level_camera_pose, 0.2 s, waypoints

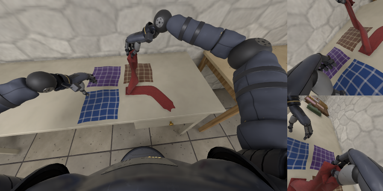R -66 309 491, -21 98 8, -92 -22 33, 0, tips 16 48 121, 26 58 126, 4 57 125, -13 51 122, -28 53 109. L -300 421 350, 4 99 14, -25 14 -96, 69, tips 15 -4 124, 21 -89 125, 4 -89 125, -12 -89 122, -27 -90 109. Base. Head -5 55. Camera 1394, 0 82 57, 100 0 0
R484577373479598508408478533000t500500500i500500500m500500500r500500500l500500500 L425605337504599514475514404069t500500500i500500500m500500500r500500500l500500500 B500500500 E500500

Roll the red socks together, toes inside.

R487581372481598507408480532000t503524487i494480491m501491496 L425605337504599514475514404070l500499500
